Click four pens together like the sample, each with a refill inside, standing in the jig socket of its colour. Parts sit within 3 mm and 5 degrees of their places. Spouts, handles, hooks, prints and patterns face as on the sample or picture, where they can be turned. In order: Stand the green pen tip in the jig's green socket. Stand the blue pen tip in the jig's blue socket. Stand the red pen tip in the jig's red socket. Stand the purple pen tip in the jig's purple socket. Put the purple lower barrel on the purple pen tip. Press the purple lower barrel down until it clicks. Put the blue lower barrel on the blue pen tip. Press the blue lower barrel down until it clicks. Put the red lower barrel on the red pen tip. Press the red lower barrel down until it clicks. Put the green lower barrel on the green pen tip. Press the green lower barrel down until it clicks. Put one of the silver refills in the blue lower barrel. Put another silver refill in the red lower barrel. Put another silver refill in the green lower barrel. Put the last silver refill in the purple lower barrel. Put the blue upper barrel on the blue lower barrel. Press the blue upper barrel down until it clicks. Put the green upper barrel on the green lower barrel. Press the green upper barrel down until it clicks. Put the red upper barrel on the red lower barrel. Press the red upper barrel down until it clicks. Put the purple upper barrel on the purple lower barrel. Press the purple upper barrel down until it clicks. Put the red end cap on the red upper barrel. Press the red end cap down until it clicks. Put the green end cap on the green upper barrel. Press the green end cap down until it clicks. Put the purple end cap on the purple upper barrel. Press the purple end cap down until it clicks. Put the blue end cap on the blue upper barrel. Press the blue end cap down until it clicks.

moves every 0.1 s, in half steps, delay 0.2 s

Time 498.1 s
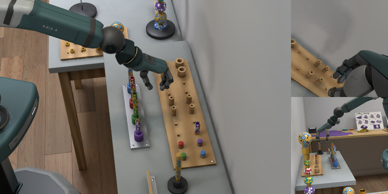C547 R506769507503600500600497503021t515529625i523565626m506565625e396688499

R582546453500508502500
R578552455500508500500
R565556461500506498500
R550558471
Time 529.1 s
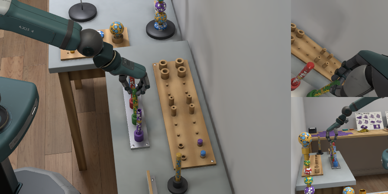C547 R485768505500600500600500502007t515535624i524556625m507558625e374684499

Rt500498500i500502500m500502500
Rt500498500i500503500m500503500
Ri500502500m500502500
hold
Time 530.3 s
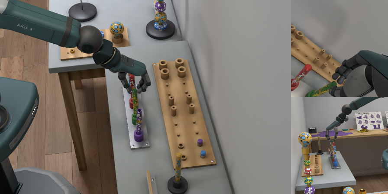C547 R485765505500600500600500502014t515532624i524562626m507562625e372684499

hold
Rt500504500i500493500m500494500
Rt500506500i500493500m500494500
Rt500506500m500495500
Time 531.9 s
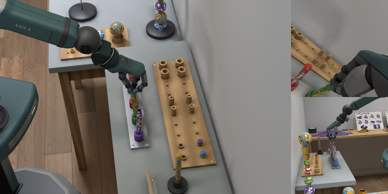C547 R484765505502600500600498502000t515540623i523547625m506551623e372683499

hold
R500532500
R502522502
R504514502
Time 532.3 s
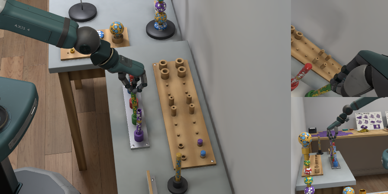C547 R484765505502600500600498502000t515540623i523547625m506551623e372684499

R502504500
R502500500t501506498
R502498500t501507498i500501500
R500498500t501504499i500503500m500501500
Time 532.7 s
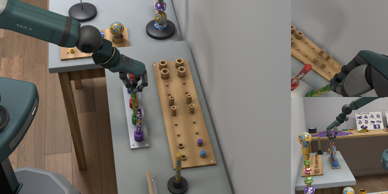C547 R485765505500600500600500502000t514540624i523547625m506551624e372684499

R500498500t501497500i502510502m501506501
Rt501493501i502513502m501509502
Ri501507500m500508502
Ri500509500m500505501
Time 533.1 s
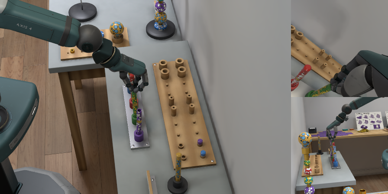C547 R485764505500600500600500502001t515538624i523552626m506556625e372684499

Ri500506499
hold
Ri500502500
hold
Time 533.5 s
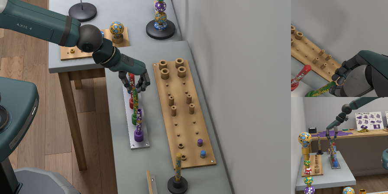C547 R485764505500600500600500502012t515534624i524560626m506561626e372684499

R500502500
R500506500
R500512500
R500516500
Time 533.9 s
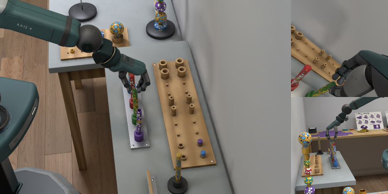C547 R485765505500600500600500502012t515533625i524561626m506561626e372684499

R498516500
hold
R500502500
hold
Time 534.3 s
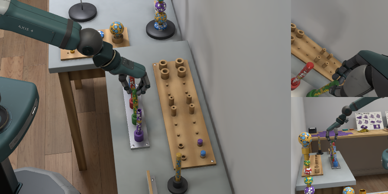C547 R485767505500600500600500502013t515533625i524561626m506561626e373684499

Rt500506500i500493500m500494500
hold
Rt500501500m500497500
Rt501506498i499497498m500499498
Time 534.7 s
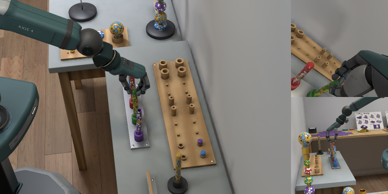C547 R485767505500600500600500502009t515534625i524558627m507558626e373684499

Rt501511496i499496497m500497497
Rt502516495i499496497m499495497
R500498500t501510497i499496498m500496498
R500492500t501508497
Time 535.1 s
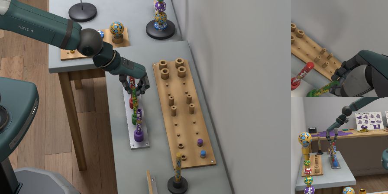C547 R485768505500600500600500502008t515536624i524558626m507558625e373684499

R500486500
R500482500
R500486500
R500492500
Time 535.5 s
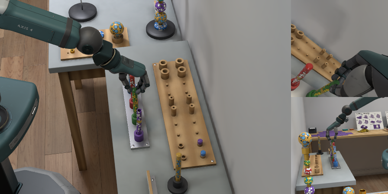C547 R485765505500600500600500502008t515536624i524558625m507558625e372684499

Rt501510497i499495498
hold
hold
R500510498m499495498
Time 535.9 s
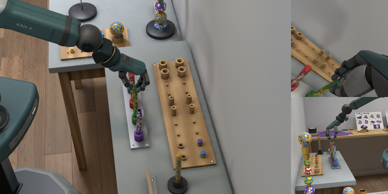C547 R485764505500600500600500502008t515536624i524558625m507558625e372684499

R498520496
R500518496t501511497i499494499
R500512498t501508498i499496499m500496499
R500506500t500503499i500498499m500499499
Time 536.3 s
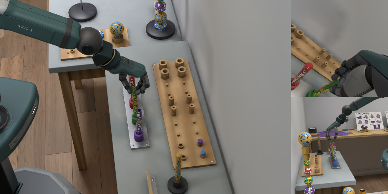C547 R485767505500600500600500502007t516536624i524558625m506558625e373684499

Rt500499500i500501500m500501500
Rt500497500i500503500m500503500
hold
hold
R500498500t500496500i500504500m500504500
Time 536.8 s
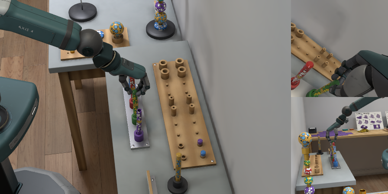C547 R485768505500600500600500502012t515534624i525560626m506560625e373684499

R500484500
R502468498500502500500
R517464492i499502500
R536474484500504500500t500499500
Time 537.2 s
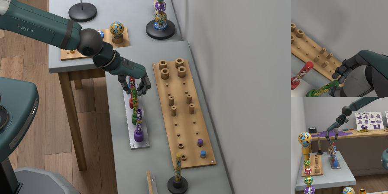C547 R485766505500600500600500502019t515530624i525563625m506564625e372684499

R558496472500506500500
R573518464500508500500
R579534461500508500500
R579542461500508500500
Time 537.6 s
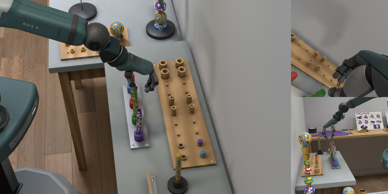C547 R494762500500600500600500498021t515529624i524565625m506565625e383685498

R577548462500506498500
R577552462500506498500
R575554462500506498500
R573556464500504498500
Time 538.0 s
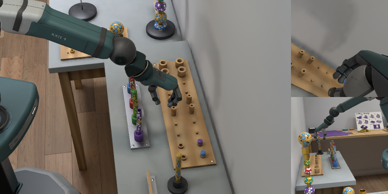C547 R511772492499600500600501493021t515529624i524565625m506565625e402690496

R568560466500504498500
R566564467500504498500
R556566472500504498500
R541566478
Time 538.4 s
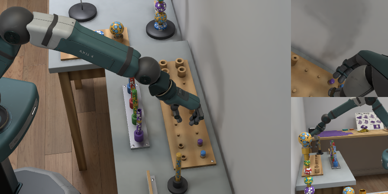C547 R527784485499600500599501489021t515529624i524565625m506565625e419700493

R521554488
R507538495
R500522498
R500510500500500500500
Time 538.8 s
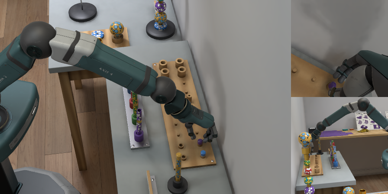C547 R535797481500600500599500487021t515529624i524565625m506565625e427707491

R500502500
hold
hold
hold
Rt500505500i500495500m500495500
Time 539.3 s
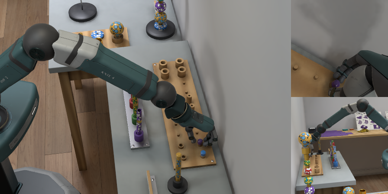C547 R535799481500600500599500487021t515529624i524565625m506565625e427708491

hold
Rt500505500i500495500m500495500
Rt500504500i500494500m500495500
Rt500504500i500495500m500495500
Rt500499500i500494500m500500499
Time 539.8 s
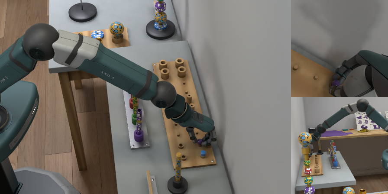C547 R535799481500600500599500487011t515534625i524559626m506559626e427708491

Rt500504499i500498499m500498499
Rt501509497i499497498m500496498
Rt501510497
Rm500495498
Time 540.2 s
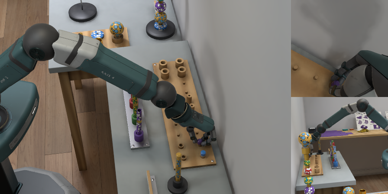C547 R535799481500600500599500487009t515534624i524557626m506559626e427708491

R500494500t501507498
R500484500i499496499
R492466501
R477444503
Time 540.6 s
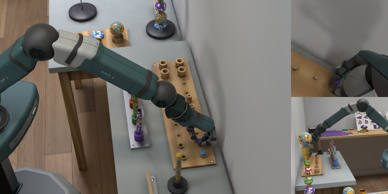C547 R535798481500600500599500487008t516535624i524558625m507559626e427707491

R457430505
R439424509
R426428510t500508497i499495498
R420432511t500510497m499494497
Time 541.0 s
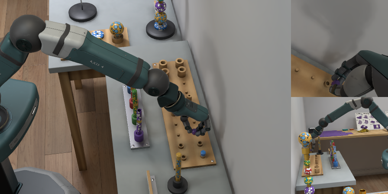C547 R526784482500600500599500487008t516535624i524558626m507558626e416698493

R414438512i499494498
R412442512i499495498
R410448512
R408454514
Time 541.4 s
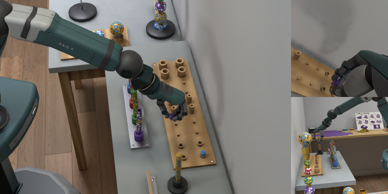C547 R508770485501600500599499487007t515535624i524557625m506558625e396688495

R416466513
R431486508
R457504505
R481510504
